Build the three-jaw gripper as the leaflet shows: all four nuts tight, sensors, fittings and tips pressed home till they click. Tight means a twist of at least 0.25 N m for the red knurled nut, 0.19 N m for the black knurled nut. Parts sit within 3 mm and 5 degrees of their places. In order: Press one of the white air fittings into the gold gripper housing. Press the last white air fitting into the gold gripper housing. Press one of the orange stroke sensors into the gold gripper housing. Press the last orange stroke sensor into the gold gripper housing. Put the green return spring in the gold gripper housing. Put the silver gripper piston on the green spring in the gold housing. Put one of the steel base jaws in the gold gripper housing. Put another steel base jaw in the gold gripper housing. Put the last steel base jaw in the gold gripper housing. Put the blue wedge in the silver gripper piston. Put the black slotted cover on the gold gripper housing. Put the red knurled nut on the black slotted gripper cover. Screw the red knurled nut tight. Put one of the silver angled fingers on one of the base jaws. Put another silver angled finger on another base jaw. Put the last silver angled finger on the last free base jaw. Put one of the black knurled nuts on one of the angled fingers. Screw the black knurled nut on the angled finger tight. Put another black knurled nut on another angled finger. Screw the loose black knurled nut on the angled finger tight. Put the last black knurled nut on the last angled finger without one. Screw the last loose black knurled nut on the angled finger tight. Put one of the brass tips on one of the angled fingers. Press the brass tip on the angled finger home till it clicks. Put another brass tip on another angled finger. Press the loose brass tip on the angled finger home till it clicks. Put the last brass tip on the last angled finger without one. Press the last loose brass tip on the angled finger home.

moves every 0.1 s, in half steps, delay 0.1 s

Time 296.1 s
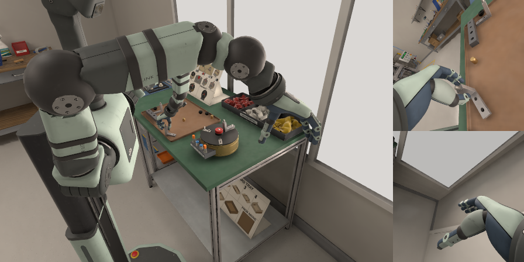C532 R541570356500600500600500505081t513490603i518589604m503589605r489590602e449525334 L445673540500600501591500460026t513480605i520441605m505442605r492466555e480561501

hold
Lt500497500i500502500m501502500
Lt500494500i500505500m501505500
Li500505500
Lt500495500i500505500m500505500
Lt500495500i500505500m500505500
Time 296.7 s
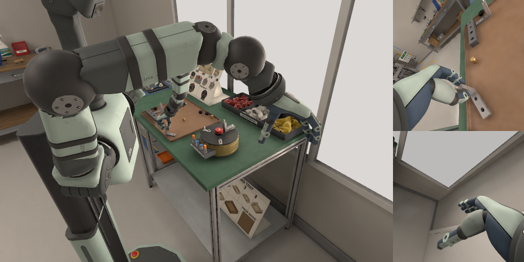C532 R541570356500600500600500505081t513490603i518589604m503589605r489590602e449525334 L445673540500600501591500460018t513476605i520445605m506446605r492466555e480561501

Lt500495500i500505500m500505500
Lt500495500i500506500m500505500
Lt500499500i500506500m500501500
Lt500495498i499502499m499502499
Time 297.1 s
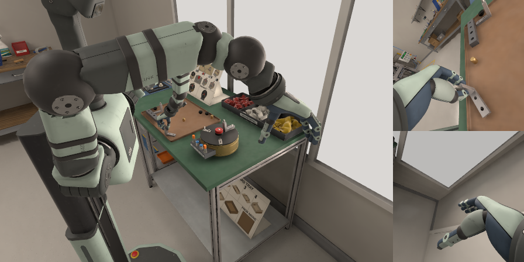C532 R541570356500600500600500505081t513490603i518589604m503589605r489590602e449525334 L445673540500600501591500460009t513472605i520450606m506450606r492466555e480561501

Lt501490497i499503498m499504498r500500498
Lt501485495i499504498m499506497
Lt501487496i499505498r500500497
Lt501487496i499506498
